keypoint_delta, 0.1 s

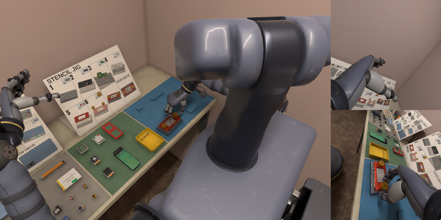R 52 776 762, 0 100 0, -93 0 -36, 34, tips 15 22 124, 24 71 125, 6 71 125, -10 40 66, -22 40 58. L -355 383 491, 49 9 87, 82 29 -49, 96, tips 15 12 123, 21 -106 124, 4 -106 125, -13 -107 122, -28 -104 102. Base. Camera 824, 0 70 71, 100 0 0

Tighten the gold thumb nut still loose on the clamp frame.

R499500500483500517516500484t499501500i500500500m500500500r500500500l500499501 L499500500501501500501501500 B500500500
